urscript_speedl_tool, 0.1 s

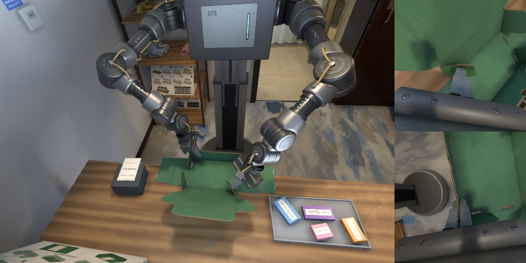R -70 768 597, 34 94 -6, -16 0 -99, 3. L 69 751 418, -46 89 -5, -42 -17 89, 0. Base. Camera 817, -7 72 69, 99 10 0

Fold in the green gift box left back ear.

speedl(in_tool([0.000, 0.000, 0.000, 0.00, 0.00, 0.00]), a=5) # right
rq_move(255) # right
speedl(in_tool([0.038, -0.009, 0.098, 0.02, -0.13, 0.10]), a=5) # left
rq_move(255) # left
set_base([0.000, 0.000, 0.00])
